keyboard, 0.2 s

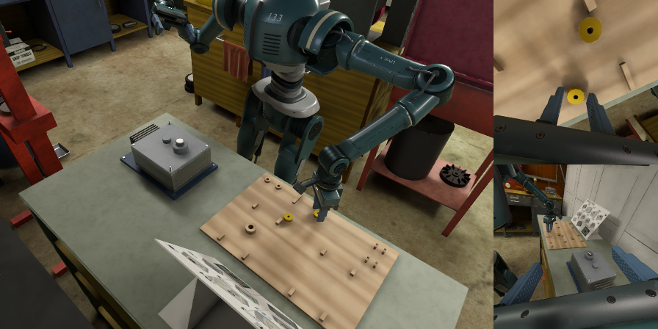R -222 453 1121, 41 26 -87, -77 -41 -48, 110. L 236 769 618, 0 100 0, -11 0 99, 36. Base. Camera 800, 2 69 73, 100 -3 0

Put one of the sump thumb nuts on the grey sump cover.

L> f3
